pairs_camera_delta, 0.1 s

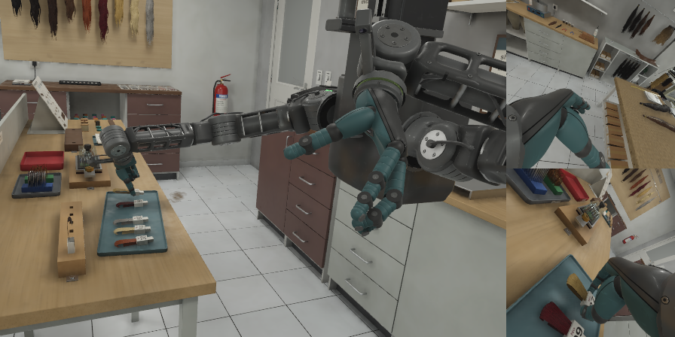R -397 69 1339, 25 89 39, -33 -30 90, 14, tips 15 25 124, 15 64 126, 7 44 68, -10 41 59. L 80 13 452, -79 59 -14, -53 -57 62, 96, tips 15 12 123, 21 -106 124, 4 -106 125, -13 -107 122. Base. Camera 512, 8 -96 -28

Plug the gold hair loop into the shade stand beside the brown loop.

R: position x=+1 y=-9 z=-49 rotation rx=-3.6 ry=-3.2 rz=+8.0 grip=-14 thumb thumb_x=+0 thumb_y=+7 thumb_z=-1 index index_x=+1 index_y=-7 index_z=-2 middle middle_x=+0 middle_y=+0 middle_z=-3 ring ring_x=+0 ring_y=+1 ring_z=-1 | L: position x=+0 y=+0 z=+0 | base forward=+0 left=+0 turn_left=+0.0
